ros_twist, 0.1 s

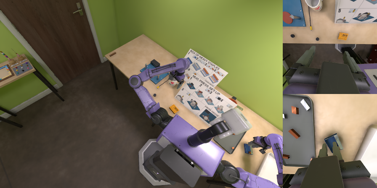R 486 -435 61, -1 0 -100, 19 -98 0, 21. L 369 330 310, 0 0 -100, -26 -97 0, 94. Base. Camera -278 152 1145, 40 31 -86, 67 -74 5

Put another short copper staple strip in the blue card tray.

right_twist: {linear: {x: 0.096, y: 0.096, z: 0.001}, angular: {x: -0.01, y: 0.01, z: -0.70}}
right_gripper: {position: 0.021}
left_twist: {linear: {x: 0.000, y: 0.000, z: 0.000}, angular: {x: 0.00, y: 0.00, z: 0.00}}
left_gripper: {position: 0.094}
cmd_vel: {linear: {x: 0.000, y: 0.000}, angular: {z: 0.00}}
